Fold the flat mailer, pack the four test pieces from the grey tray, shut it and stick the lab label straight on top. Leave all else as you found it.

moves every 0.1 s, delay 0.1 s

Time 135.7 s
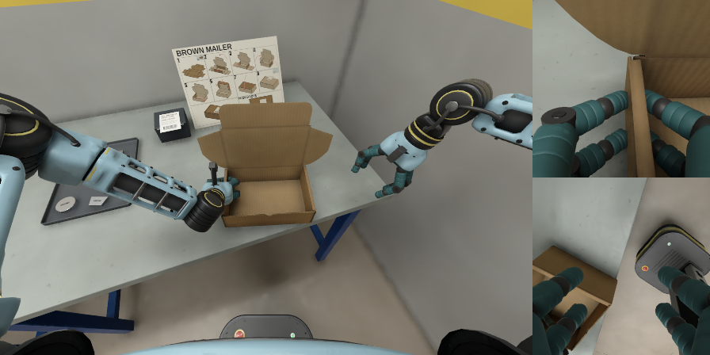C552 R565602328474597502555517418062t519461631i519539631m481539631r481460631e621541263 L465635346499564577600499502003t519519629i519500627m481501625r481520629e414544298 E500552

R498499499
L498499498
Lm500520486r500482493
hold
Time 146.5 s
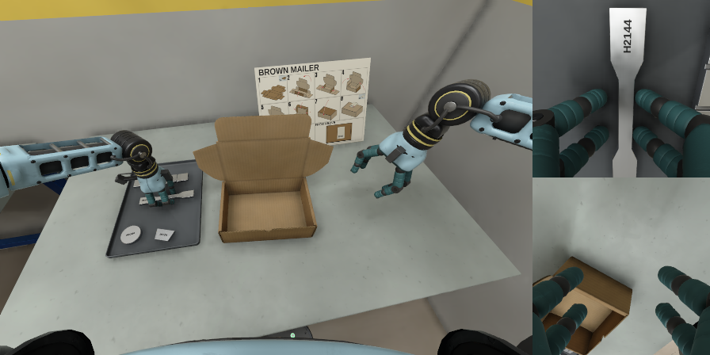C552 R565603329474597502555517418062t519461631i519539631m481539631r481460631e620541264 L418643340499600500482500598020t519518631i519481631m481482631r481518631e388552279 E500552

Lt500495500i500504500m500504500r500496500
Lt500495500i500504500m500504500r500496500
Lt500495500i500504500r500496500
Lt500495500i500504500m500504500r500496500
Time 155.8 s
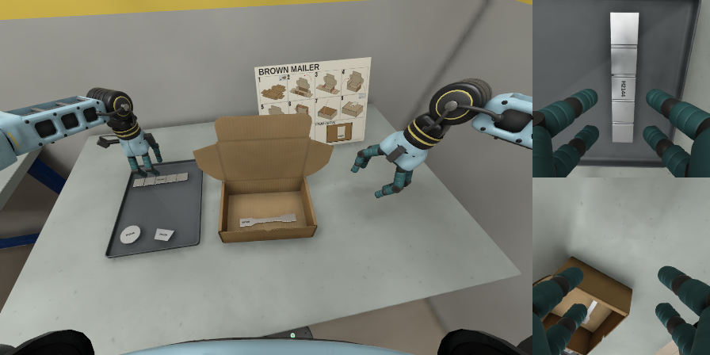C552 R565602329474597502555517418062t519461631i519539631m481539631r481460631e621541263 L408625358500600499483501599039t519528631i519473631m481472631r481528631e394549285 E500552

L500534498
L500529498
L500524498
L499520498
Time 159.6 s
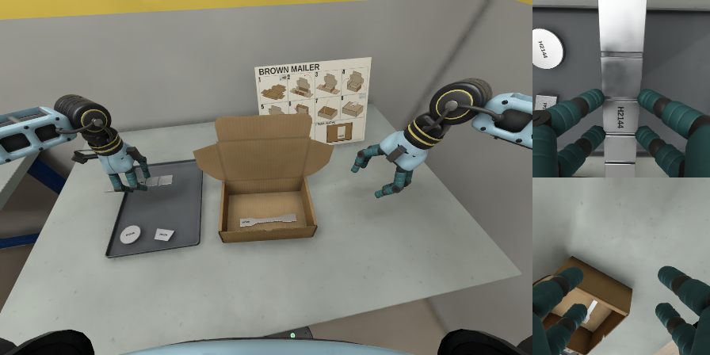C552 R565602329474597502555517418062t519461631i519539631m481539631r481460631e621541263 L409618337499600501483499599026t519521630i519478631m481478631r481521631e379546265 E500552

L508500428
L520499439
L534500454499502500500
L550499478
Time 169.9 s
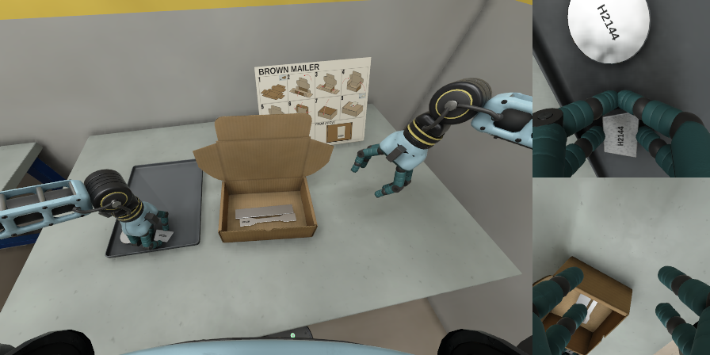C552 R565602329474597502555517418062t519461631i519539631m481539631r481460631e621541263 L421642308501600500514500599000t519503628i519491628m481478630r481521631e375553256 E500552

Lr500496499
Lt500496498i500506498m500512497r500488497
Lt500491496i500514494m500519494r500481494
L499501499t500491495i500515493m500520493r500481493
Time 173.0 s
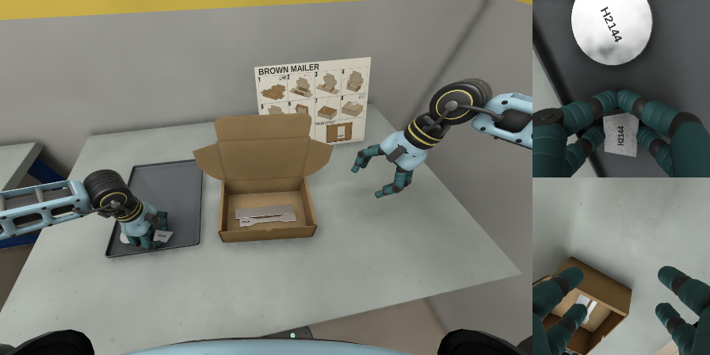C552 R565602329474597502555517418062t519461631i519539631m481539631r481460631e621541263 L420642308500600500513500599000t519503628i519491628m481478631r481521631e375553256 E500552

L504441500
L509437501t499500500i500499500m500507498r500493498
L524449506500498500500t500494497i500508496m500515495r500486495
L542466512499496500500t500491495i500515493m500520493r500480493
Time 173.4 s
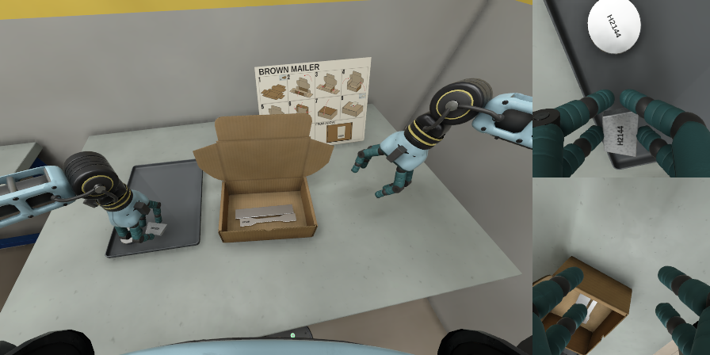C552 R565602329474597502555517418062t519461631i519539631m481539631r481460631e621541263 L421627308500600501513499599003t519506630i519486630m481477631r481522631e374552251 E500552

L556482516499494500500
L564492518499494500500t500496498i500507497m500516495r500484495
L566497518500493500500t500503502i500497502m500506499r500494499e534487562
L567498517500494500500t500504502i500494502m500504499r500497499e540486560
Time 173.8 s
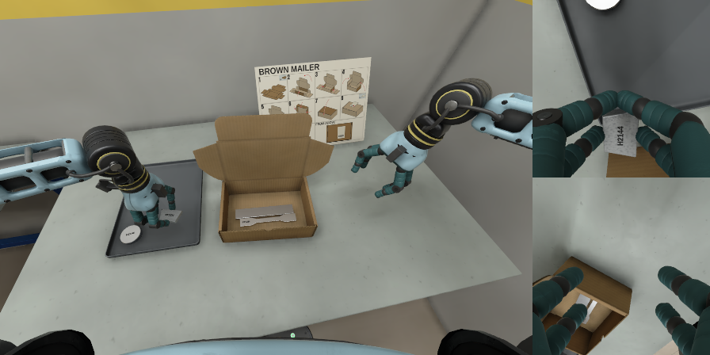C552 R565602329474597502555517418062t519461631i519539631m481539631r481460631e621541263 L436618313500600500507500600000t519503628i519491628m481478631r481521631e379547264 E500552

L567499517501493499500i500495502m500504499r500496499
L567499517501494499500t500501500i500499500m500507498r500493498
L567500518501493499500t500495498i500508497m500514496r500486496
L567501518501494499500t500491496i500514494m500520493r500480493
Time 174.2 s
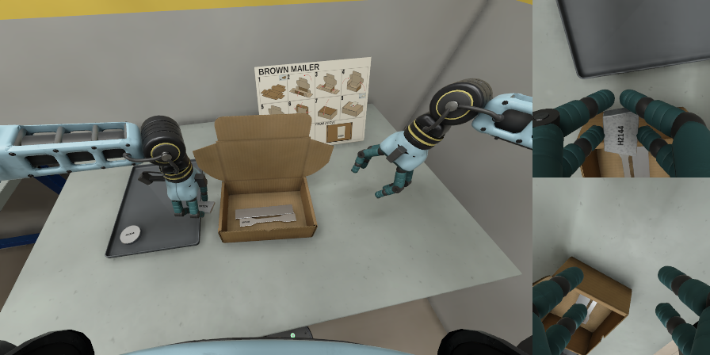C552 R565602328474597502555517418062t519461631i519539631m481539631r481460631e621541263 L456618319499600500500500600003t519506630i519487629m481477631r481522631e392544283 E500552

L560513516501494499500t500492496
L550527513501495499500t500496498i500507497m500516495r500484494
L533542508t500503501i500497501m500506498r500494498
L517550504t500504502i500495502m500503499r500496499
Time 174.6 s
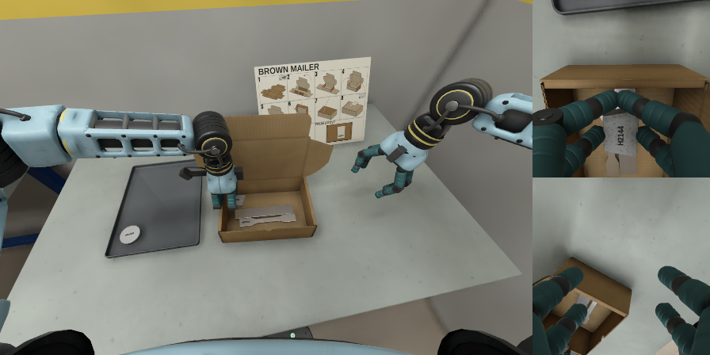C552 R565602328474597502555517418062t519461631i519539631m481539631r481460631e620541263 L475621324499600499494500600000t519503628i519491628m481478631r481521631e408545295 E500552

L505550501i500495502e514521507
L500543499t499500500i500499500m500507498r500493498e510519504
L499529499t500494497i500508496m500514495r500486495
L499516499t500491495i500514494m500520493r500480493
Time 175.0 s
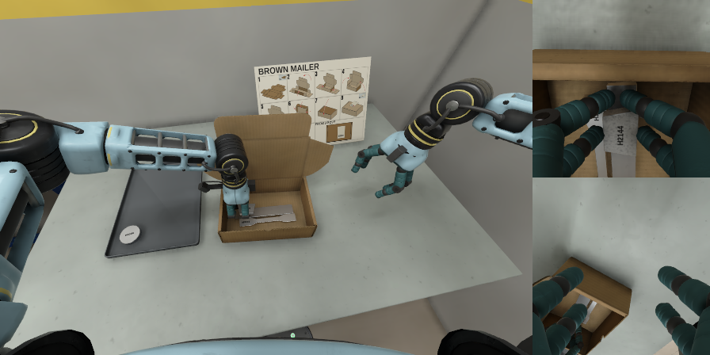C552 R565602328474597502555517418062t519461631i519539631m481539631r481460631e621541263 L480636325499600500492500600003t519506630i519487629m481477631r481522631e415552298 E500552

hold
Lt500496498i500507497m500516495r500484494
R499499499 Lt500503502i500497502m500506499r500494499
Lt500504502i500494502m500504499r500497499
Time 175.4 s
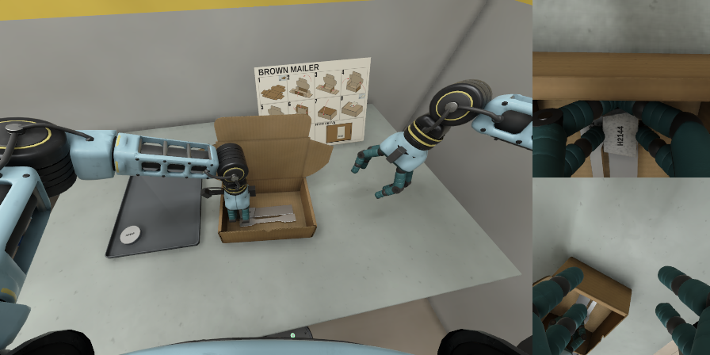C552 R565603328474597502555517418062t519461631i519539631m481539631r481460631e620541263 L480640325499600500493500600000t518503628i519491628m481478630r481521631e415554299 E500552

hold
Lt500501500i500499500m500507499r500493498
Lt500494497i500508496m500514496r500486495
Lt500490495i500514494m500520493r500480493
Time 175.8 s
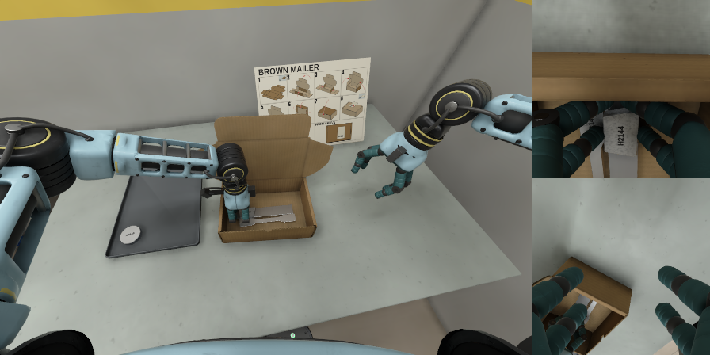C552 R565602328474597502555517418062t519461631i519539631m481539631r481460631e620541263 L480640325500600500493500600004t518507630i519487629m481477631r481522631e415554299 E500552

L498500499m500519493
Lt500496499i500507498m500516495r500484495
Lt500503502i500497502m500506499r500494499
L499500499t500504502i500495502m500503499r500496499
Lr500496499
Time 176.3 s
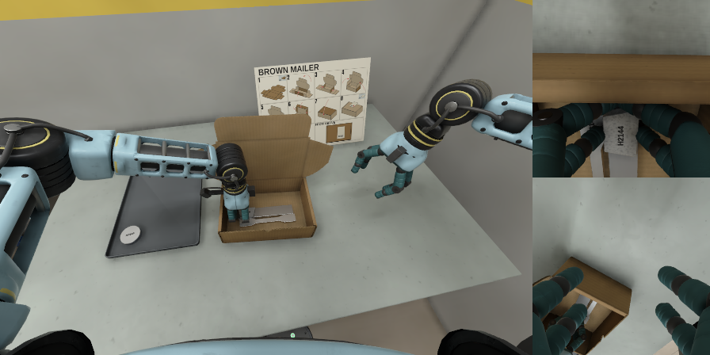C552 R565602328474597502555517418062t519461631i519539631m481539631r481460631e620541263 L480640325500600500492500600000t518504629i519490628m481478631r481521631e415554299 E500552

Lt500498499i500503499m500510498r500489497
Lt500492496i500511495m500518494r500482494
Lt500491495i500514494m500520493r500480493
Li500511495
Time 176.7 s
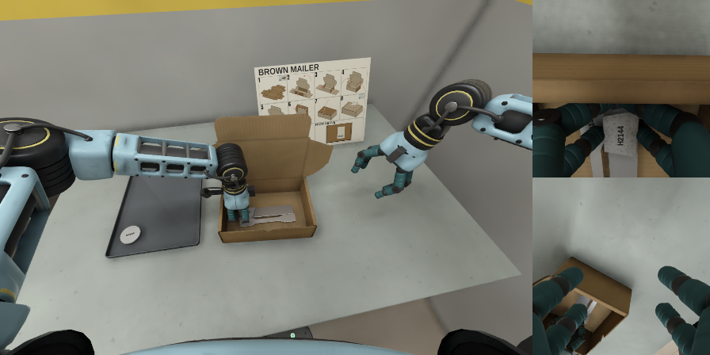C552 R565602328474597502555517418062t519461631i519539631m481539631r481460631e620541263 L480640325500600500492500600000t518504629i519490628m481478631r481521631e415554299 E500552

Lt501500500i500501499m500510497r500490497
Lt500504502i500495502m500504499r500496499
Lt500504502i500495502
Lm500504499r500496499
Lt500497498i500505498m500511497r500489496
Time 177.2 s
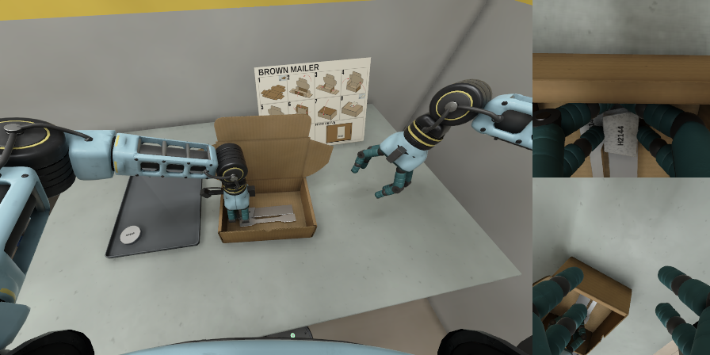C552 R565602328474597502555517418062t519461631i519539631m481539631r481460631e620541263 L480640325500600500493500600002t519506630i519487629m481477631r481522631e415554299 E500552

Lt500491496i500513494m500518494r500481493
Lt500491496i500514494m500520494r500480493
Li500510495m500519493r500481493
Lt499500500i500501499m500510497r500490497
Lt500504501i500495501m500504499r500497499
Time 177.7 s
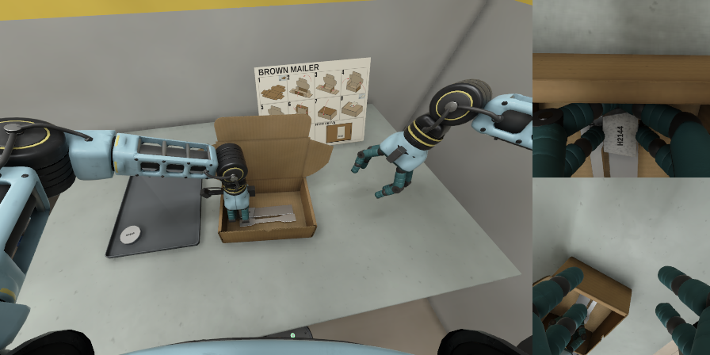C552 R565602328474597502555517418062t519461631i519539631m481539631r481460631e620541263 L480640325500600500493500600000t519503628i519491628m481478631r481521630e415554299 E500552

hold
Lt500503501i500496501
Lt500497499i500504499m500511497r500489497
Lt500492496i500513495m500518494r500481494
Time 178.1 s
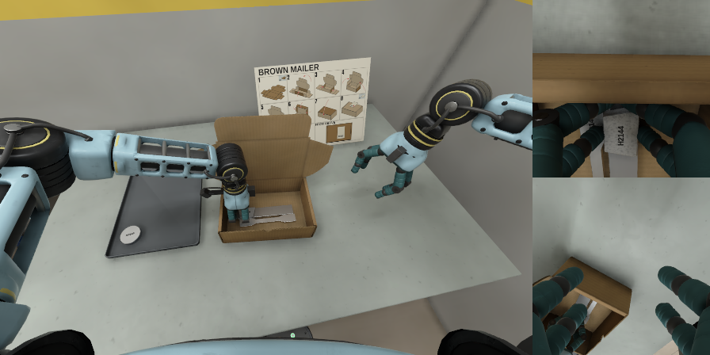C552 R565602328474597502555517418062t519461631i519539631m481539631r481460631e620541263 L480640325500600500493500600003t519506629i519487629m481478631r481522631e415554299 E500552

Lt500491496i500514494m500519493r500480493
hold
Lt500500501i500501500m500510497r500490497
Lt500504502i500494502m500504499r500497499
hold
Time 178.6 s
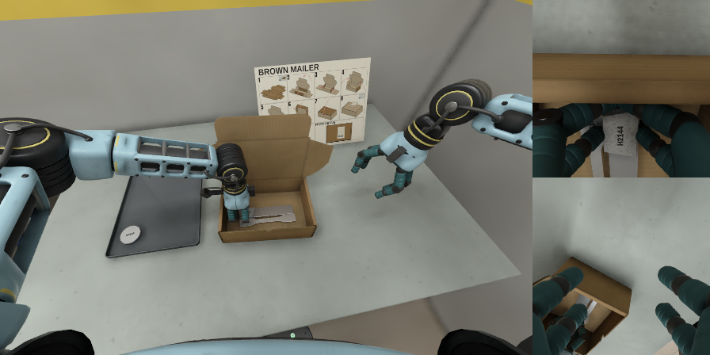C552 R565602328474597502555517418062t519461631i519539631m481539631r481460631e620541263 L480640325500600500493500600000t518504629i519491628m481478630r481521631e415554299 E500552

Li500496501r500496499
Lt500497498i500505498m500511497r500488497
Lt500491496i500513495m500518494r500481494
Lt500491496i500514494m500519494r500480493
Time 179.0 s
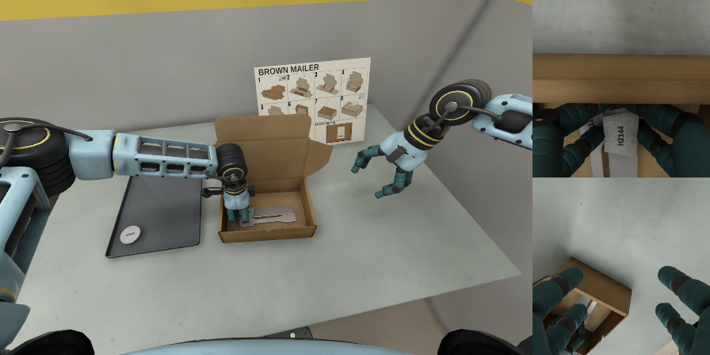C552 R565602328474597502555517418062t519461631i519539631m481539631r481460631e620541263 L480640325500600500493500600003t518506629i519487629m481478630r481522631e415554299 E500552

hold
Lt501500500i500501499m500510497r500490497
Lt500504502i500495502m500504499r500497499
Li500495502
Li500497501m500505499r500495499
Lt500496498i500506498m500512497r500487496
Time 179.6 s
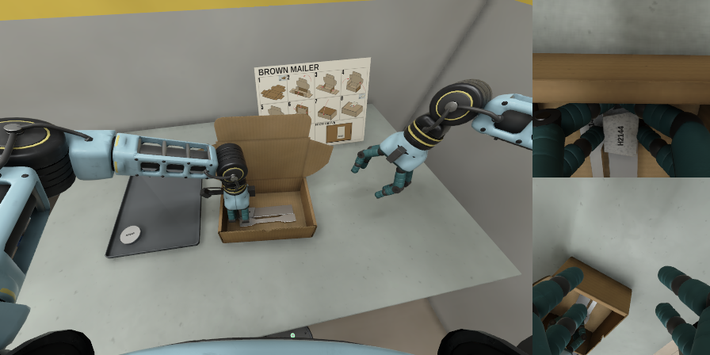C552 R565602328474597502555517418062t519461631i519539631m481539631r481460631e620541263 L480640325500600500493500600000t519505629i519489629m481478630r481522631e415554299 E500552

Lt500491495i500514494m500519494r500480493
Lm500519493
Lt500494497i500509496m500518494r500482494
Lt500501501i500499500m500508498r500492498
Lt500504502i500496501m500506499r500494499
Lt500512502i500490502m500502499r500499499
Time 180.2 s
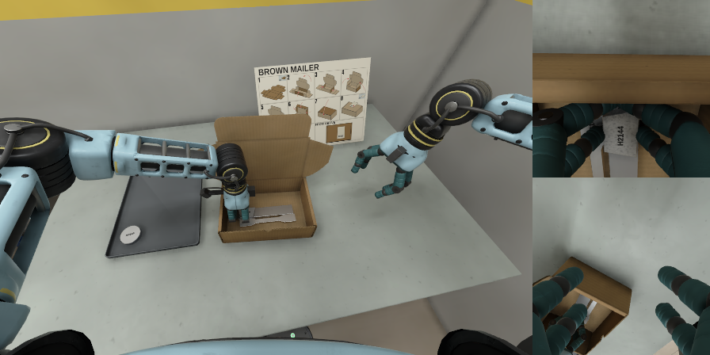C552 R565602328474597502555517418062t519461631i519539631m481539631r481460631e620541263 L480640325500600500493500600000t519503628i519491628m481478630r481521631e415554299 E500552

Lt500521502i500484503m500496500r500504500
Lt500522501i500483502m500494500r500506500
Lr500506500
Lt500506500i500494500m500495501r500504500
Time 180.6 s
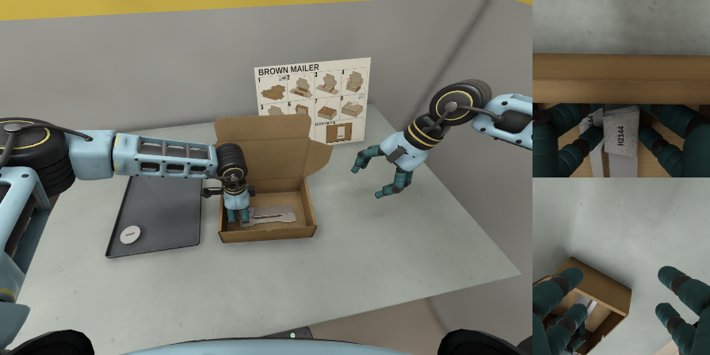C552 R565602328474597502555517418062t519461631i519539631m481539631r481460631e620541263 L480640325500600500493500600022t519519631i519480630m481476630r481524631e415554299 E500552

Lm500496501
Lm500496501
hold
hold
Lm500497501
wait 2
L499501499500500500500
L499490499
L499468499
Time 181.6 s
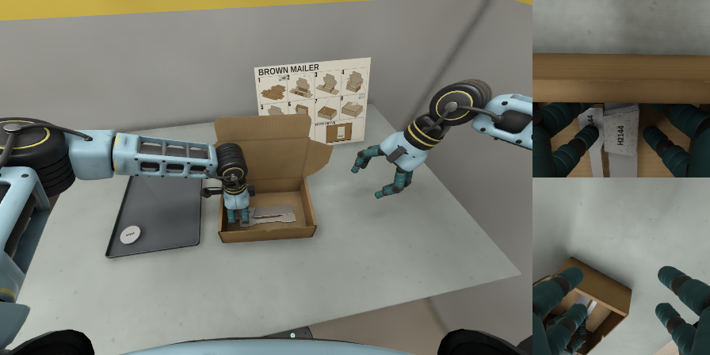C552 R565602328474597502555517418062t519461631i519539631m481539631r481460631e621541263 L480640325500600500492500600041t519528631i519472631m481472631r481528631e415554299 E500552

L494448498m500499500
L483441495m500501499
L467450491500499500500m500502499
L449468487
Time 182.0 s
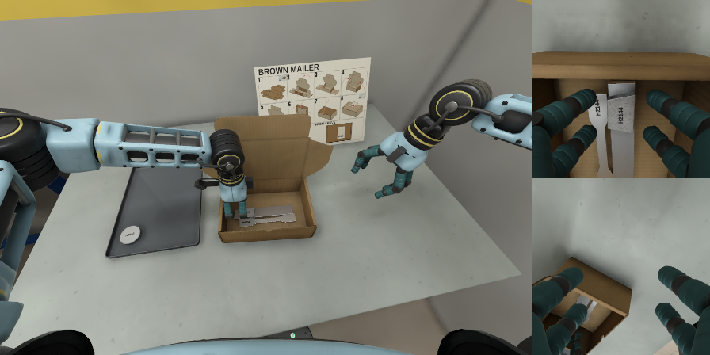C552 R565603328474596502555517418062t519461631i519539631m481539631r481460631e620541263 L478628325500600501492499600041t519528631i519471631m481470632r481528631e411549297 E500552

L435484485499498500500
L427494483499498500500e444497454
L424498482499498500500
L424500482499498501500
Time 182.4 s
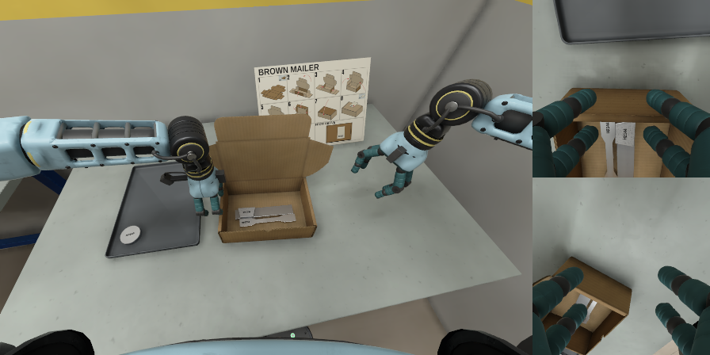C552 R565602328474596502555517418062t519461631i519539631m481539631r481460631e621541263 L461620321500600501491499600041t519528631i519471631m481471631r481528631e395545286 E500552

L424501481499498501500
L424501482499498501500
L424501481499498501500
L424501482500498501500
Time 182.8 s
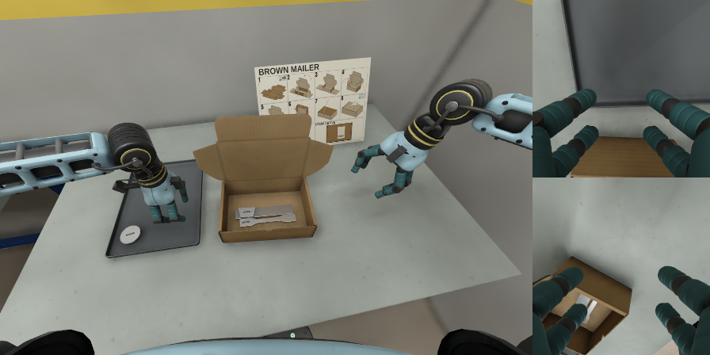C552 R565602328474596502555517418062t519461631i519539631m481539631r481460631e621541263 L437620316500600500489500599041t519528631i519471631m481471631r481528631e380547267 E500552

L424501481500497501500
L424500482
L434500483
L455500488499499501500
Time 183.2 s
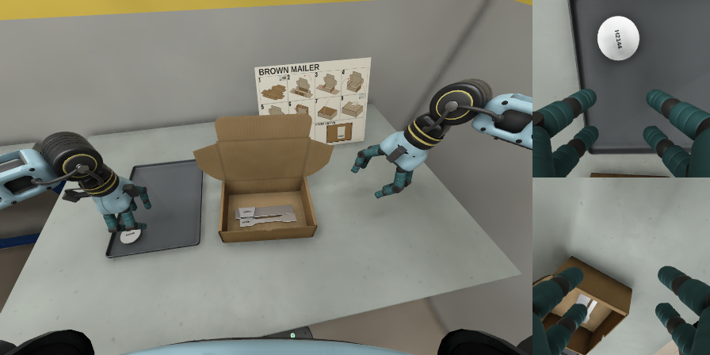C552 R565602329474597502555517418062t519461631i519539631m481539631r481460631e621541263 L414620311501600501486499599041t519528631i519471631m481471631r481528631e373552247 E500552

hold
hold
hold
hold
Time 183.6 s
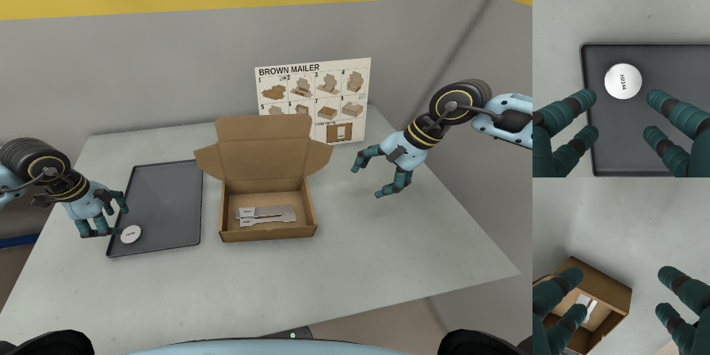C552 R565602329474597502555517418062t519461631i519539631m481539631r481460631e621541264 L403621308500600500485500599041t519528631i519471631m481471631r481528631e372554239 E500552

hold
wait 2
L501499499
hold
hold
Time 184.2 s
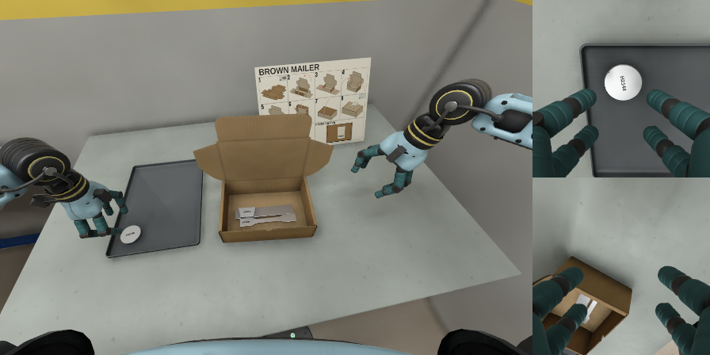C552 R565602329474597502555517418062t519461631i519539631m481539631r481460631e621541263 L403621308500600500485500599041t519528631i519471631m481471631r481528631e372554239 E500552

hold
L499517499501499500500t500505500i500495500m500495500r500505500
L498535498t500506500i500494500m500494500r500506500
L497549498500499500500
L498552497
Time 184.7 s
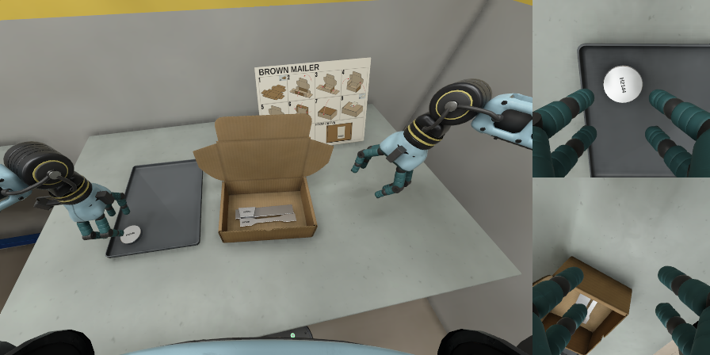C552 R565602329474597502555517418062t519461631i519539631m481539631r481460631e621541263 L403623308500600500485500599045t519531631i519470631m481470631r481530631e372554239 E500552

L498546498
L499538498
L500524498
hold
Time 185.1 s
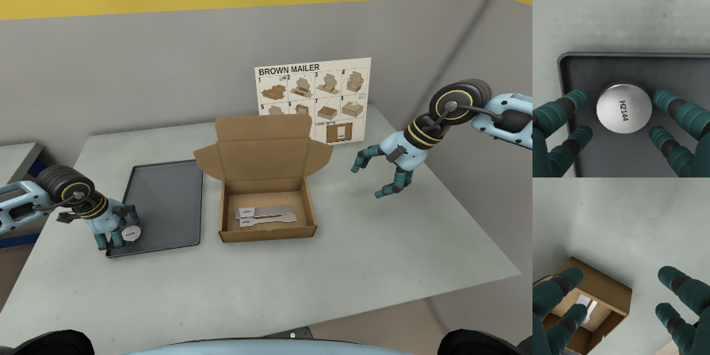C552 R565602329474597502555517418062t519461631i519539631m481539631r481460631e621541263 L402640308500600499484501599052t519534631i519466631m481466631r481534631e373555244 E500552

hold
hold
hold
hold
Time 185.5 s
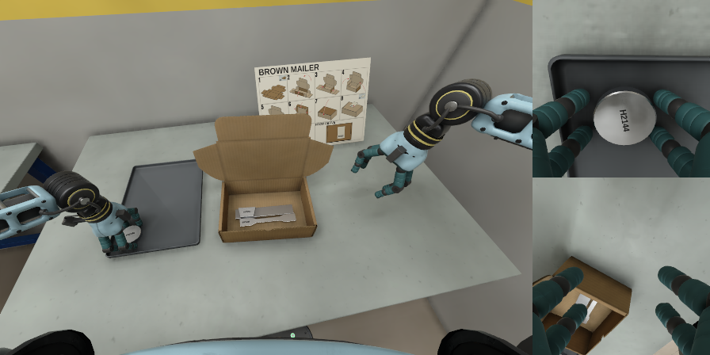C552 R565602329474597502555517418062t519461631i519539631m481539631r481460631e621541263 L402642308500600500484500599052t519534631i519466631m481466631r481534631e373555245 E500552

Lt500495500i500505500m500505500r500495500
hold
hold
Lt500495500i500505500m500505500r500495500
Lt500495500i500505500r500495500
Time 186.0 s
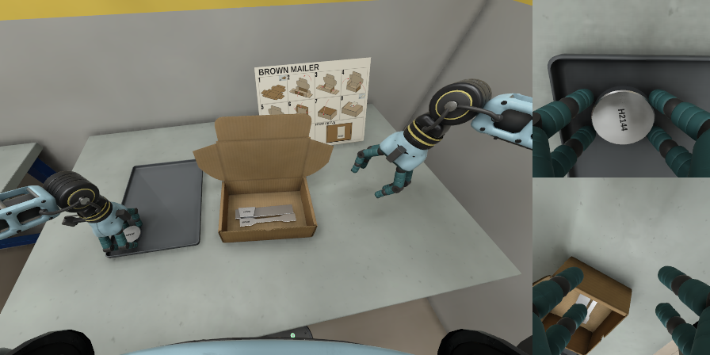C552 R565602329474597502555517418062t519461631i519539631m481539631r481460631e621541263 L402642308500600500484500599045t519530631i519470631m481469631r481532631e373555245 E500552

Lt500495500m500505500
Lt500500501i500501500r500495500
Lt500498500i500503500r500497500
Lt500493498i500511498m500511498r500489498
Lt500488496i500519495m500518495r500482495
